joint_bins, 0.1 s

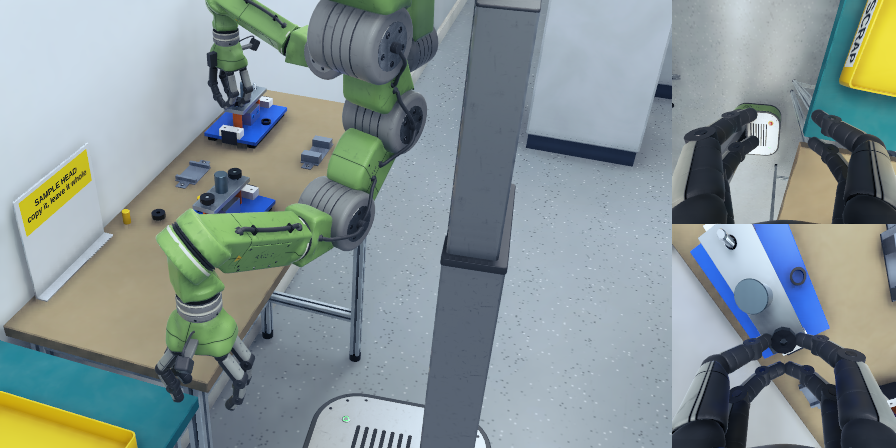R joints 23 -3 63 45 49 -133 -122, 501 -378 982, 0 0 -100, -84 54 0, 22, tips 18 -19 146, 18 19 146, -18 7 144, -18 -6 144. L joints 65 -26 58 83 113 156 -129, 223 505 986, 0 0 -100, 100 6 0, 60, tips 18 38 147, 18 -38 147, -18 -38 147, -18 38 147. Torso joints 824. Base. Camera -123 1251 1836, 18 -80 -57, -97 -23 2

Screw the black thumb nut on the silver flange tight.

129 130 131 119 124 134 166 15 128 127 129 128 129 129 128 129 129 128 128 129 128 128 128 128 128 128 128 122 128 128 128 128 128 128 128 128 128 128 128 128 128 128 128 128
